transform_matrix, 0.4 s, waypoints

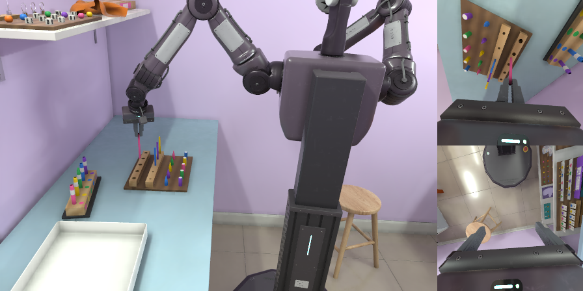R 375 -4 243, 0 0 -100, 0 100 0, 110. L 64 662 217, 35 16 -92, -44 90 0, 6. Base. Camera -1087 207 730, 90 11 -42, 14 -99 5
right matrix: -1.000 0.000 -0.002 0.375 0.000 1.000 -0.002 -0.004 0.002 -0.002 -1.000 0.243; gripper: 0.110
left matrix: -0.830 -0.436 0.348 0.064 -0.404 0.900 0.165 0.662 -0.385 -0.004 -0.923 0.217; gripper: 0.006
base: 0.000 0.000 0.000

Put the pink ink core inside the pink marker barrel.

right matrix: -1.000 0.000 -0.001 0.375 0.000 1.000 -0.001 -0.004 0.001 -0.001 -1.000 0.243
left matrix: -0.560 -0.794 0.236 -0.051 -0.732 0.608 0.308 0.760 -0.388 0.000 -0.922 0.276
